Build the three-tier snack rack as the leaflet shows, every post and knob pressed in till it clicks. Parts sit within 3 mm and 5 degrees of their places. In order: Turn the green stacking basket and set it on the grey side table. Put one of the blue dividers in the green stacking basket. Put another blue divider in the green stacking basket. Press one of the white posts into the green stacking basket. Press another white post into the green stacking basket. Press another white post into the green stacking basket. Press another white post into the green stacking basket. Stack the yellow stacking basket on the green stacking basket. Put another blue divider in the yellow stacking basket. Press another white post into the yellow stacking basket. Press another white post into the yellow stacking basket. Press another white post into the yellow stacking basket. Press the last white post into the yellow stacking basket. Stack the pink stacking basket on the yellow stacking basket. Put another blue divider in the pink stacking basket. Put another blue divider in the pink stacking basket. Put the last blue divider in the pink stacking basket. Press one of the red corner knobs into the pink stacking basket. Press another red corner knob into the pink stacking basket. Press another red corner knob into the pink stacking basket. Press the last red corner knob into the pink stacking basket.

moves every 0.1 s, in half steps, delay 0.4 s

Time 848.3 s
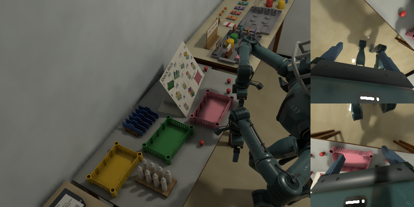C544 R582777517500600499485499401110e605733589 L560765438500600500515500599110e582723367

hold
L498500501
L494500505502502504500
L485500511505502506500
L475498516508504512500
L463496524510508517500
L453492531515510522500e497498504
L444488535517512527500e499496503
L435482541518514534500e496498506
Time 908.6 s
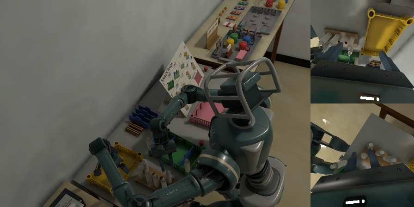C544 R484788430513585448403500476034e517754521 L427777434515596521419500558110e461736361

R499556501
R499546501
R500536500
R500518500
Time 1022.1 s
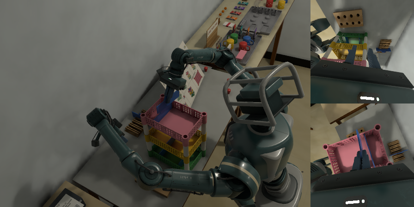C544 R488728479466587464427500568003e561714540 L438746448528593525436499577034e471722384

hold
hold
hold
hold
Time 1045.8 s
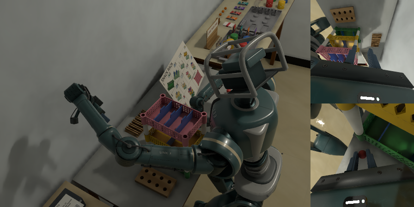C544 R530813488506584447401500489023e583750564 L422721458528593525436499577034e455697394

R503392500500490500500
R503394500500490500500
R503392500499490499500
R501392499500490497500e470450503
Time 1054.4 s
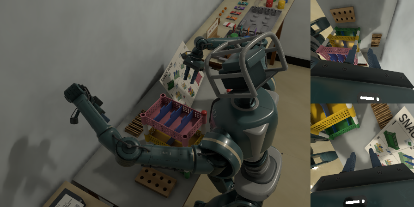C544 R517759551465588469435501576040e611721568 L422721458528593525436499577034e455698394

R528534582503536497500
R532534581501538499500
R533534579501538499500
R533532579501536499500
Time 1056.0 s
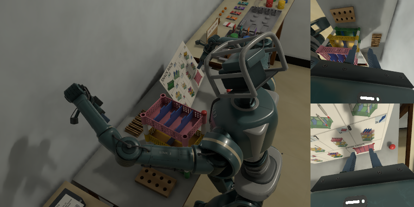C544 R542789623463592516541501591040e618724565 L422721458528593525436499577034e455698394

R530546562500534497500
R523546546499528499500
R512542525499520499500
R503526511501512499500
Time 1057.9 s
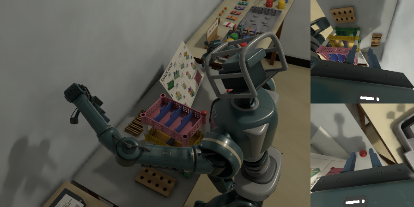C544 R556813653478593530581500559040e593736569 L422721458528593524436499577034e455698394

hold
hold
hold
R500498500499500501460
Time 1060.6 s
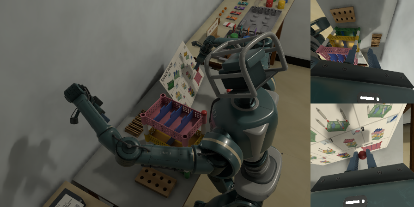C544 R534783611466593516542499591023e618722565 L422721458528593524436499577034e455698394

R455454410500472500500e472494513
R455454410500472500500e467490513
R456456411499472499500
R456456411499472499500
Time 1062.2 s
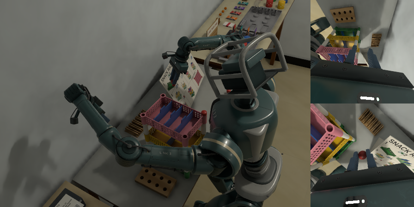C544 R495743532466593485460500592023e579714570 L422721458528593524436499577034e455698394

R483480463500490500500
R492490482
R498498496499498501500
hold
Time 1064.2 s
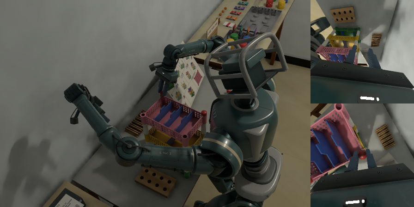C544 R482739508470593476440501580023e556712563 L422721458528593525436499577034e455698394

R500530500503500497500
R501538501503500494500e501504501
R501544501e501508501
R501550501
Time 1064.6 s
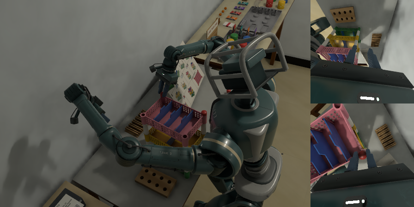C544 R482741508470593477440500580023e557713563 L422721458528593525436499577034e455698394

hold
R500550500
hold
hold
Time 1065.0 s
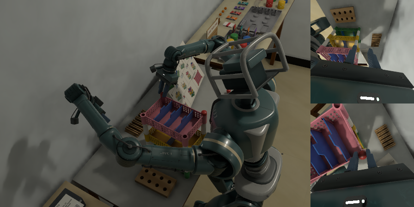C544 R482742508469592477440499580024e557712564 L423721458528593525436499577034e455698394

R500530500501498493500
R500512500500498494500
R500500500
R500492500500500497500
hold
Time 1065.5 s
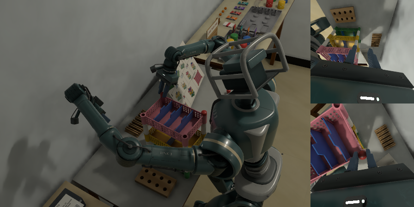C544 R482742508469592477440499580024e558713564 L423721458528593525436499577034e455698394

hold
hold
R500496500
hold
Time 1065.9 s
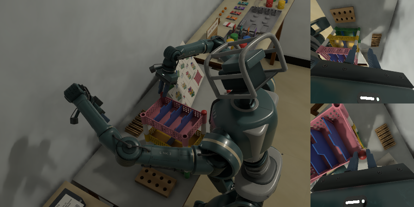C544 R482741508470593478439500579024e557712563 L422721458528593525436499577034e455698394

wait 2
R500504500
R500510500499500499516
hold
R501504499
hold
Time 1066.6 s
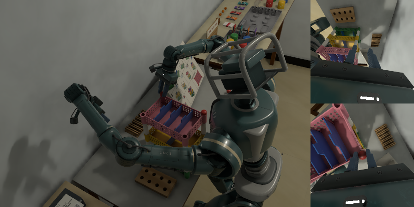C544 R482741508470593478439500579023e557712563 L422721458528593525436499577034e455698394

R500498500
R500480500
R503458503
R510434512500496500500
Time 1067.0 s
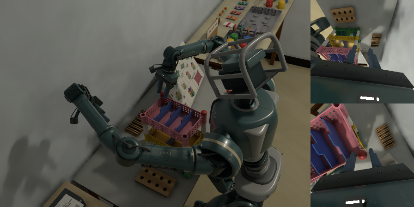C544 R482742508471593477439500579039e557712563 L422721458528593525436499577034e455698394

R521424527500490500500
R538458551500486500500
R553504570500486500500
R557536579500486500500
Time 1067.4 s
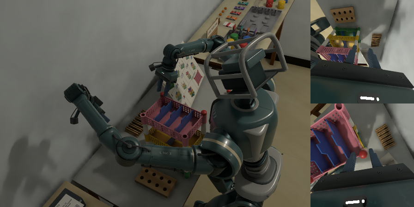C544 R482738508471593477439501579039e556710563 L422721458528593525436499577034e455698394

R556550578500488500500
R556554572500488500500e583528519
R556554572500486500500
R556554575500486497500
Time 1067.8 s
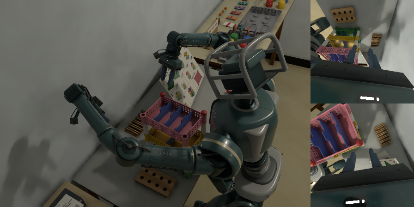C544 R490729519473593474432501574039e565709566 L422721458528593525436499577034e455698394

R556554575500486497500
R554552574500488500500
R554552574500488500500
R554552574501486499500
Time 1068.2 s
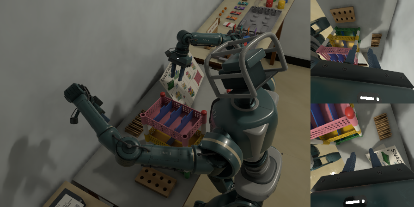C544 R502740535475592472426500567039e584716571 L422721458528593525436499577034e455698394

R556554572501486499500
R560554571500486500500
R563552568500486500500
R565552565500488500500
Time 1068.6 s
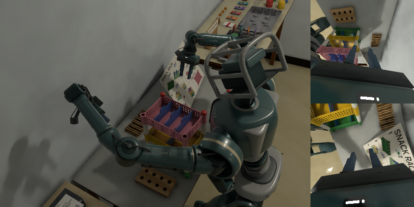C544 R514752552478593469419501559039e599721570 L422721458528593525436499577034e455698394

R567552561500488500500
R572552558500486500500
R575552555500486500500
R576554553501486501500
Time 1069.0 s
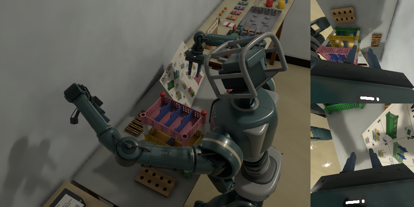C544 R528764568482593467414501550039e611723568 L422721458528593525436499577034e455698394

R576554553501486501500
R575552555500488500500
R575552555500488500500
R573552553500486500500
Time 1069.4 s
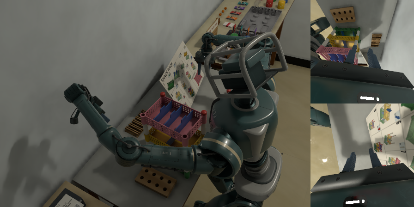C544 R544775581485592465409501542039e619722565 L422721458528593525436499577034e455698394

R576554553501486499500
R576554553501486499500
R573552553501488501500
R570550551501488501500
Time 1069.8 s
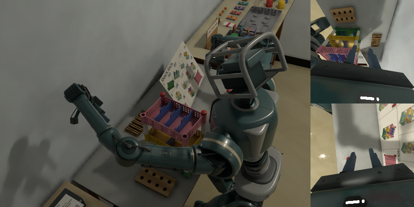C544 R561787592487592464406500533039e623722563 L422721458528593525436499577034e455698394

R562544545500488500500
R550536537500490500500
R537526525e476512508
R520514513501498499500
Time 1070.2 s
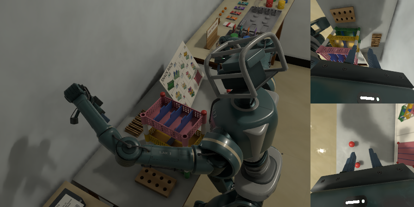C544 R578799604491593463403500523039e621724564 L422721458528593525436499577034e455698394

hold
hold
hold
hold
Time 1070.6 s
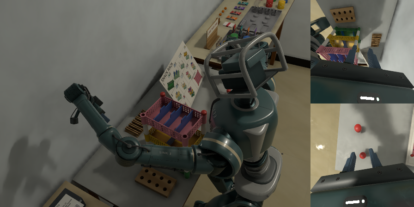C544 R590807612494592462401500516039e616729566 L422721458528593525436499577034e455698394

R500520506
R500542508
R499552507
R500546503
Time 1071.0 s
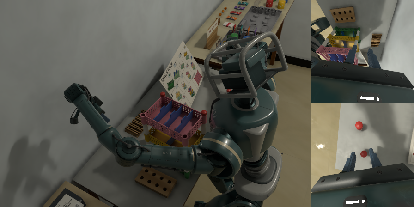C544 R590807612494593463401500516039e615729566 L422721458528593525436499577034e455698394

R500528500
R500510500
R500502500500500500500
R500500500
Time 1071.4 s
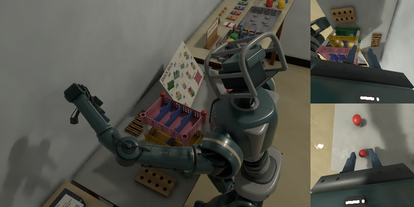C544 R590816614494593463401500516039e610733567 L422721458528593524436499577034e455698394

hold
R500500500500500500460
hold
hold
hold
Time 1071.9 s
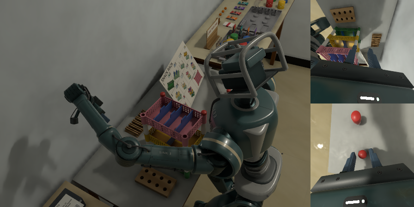C544 R590818614494593463401501516039e607736567 L422721458528593525436499577034e455698394

hold
hold
R500498500
R500488500
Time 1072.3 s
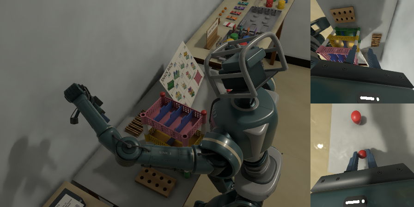C544 R590818614494593463401501516024e607736567 L422721458528593525436499577034e455698394

R494474497
R468462482
R440456462500498500500
R424450453
R418446450
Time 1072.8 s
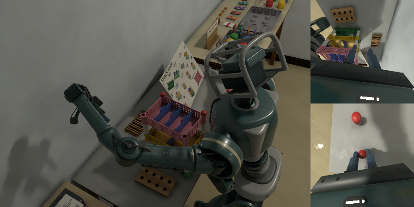C544 R590817614495593463401501516023e608735567 L422721458528593524436499577034e455698394

R418446450
R418446450
R420448449
R417448449
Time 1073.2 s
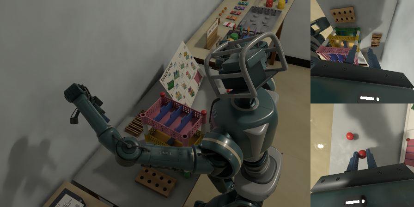C544 R577807606495593463401500515023e615728566 L422721458528593524436499577034e455698394

R418448450
R420448451500498500500
R418446450e461498513
R417448449e455494513
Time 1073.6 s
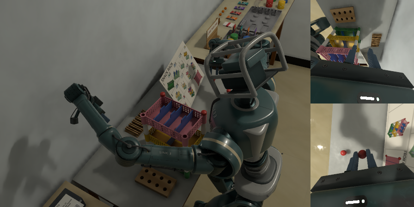C544 R559795595494593463401500515023e617725566 L422721458528593524436499577034e455698394

R418448450
R418448450500500500500
R418448450
R418448450
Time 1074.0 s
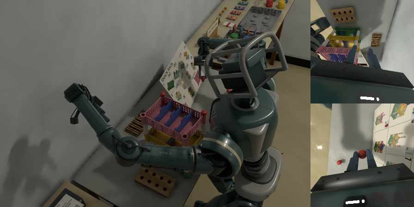C544 R540783584495593463401500515023e611725568 L422721458528593524436499577034e455698394

R421446447
R425446443
R431448437
R436446431
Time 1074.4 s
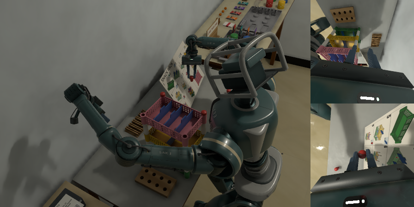C544 R522772573495593463401500515023e599725570 L422721458528593524436499577034e455698394

R444446425
R448448420e444478493
R451448417e446474488
R452448416
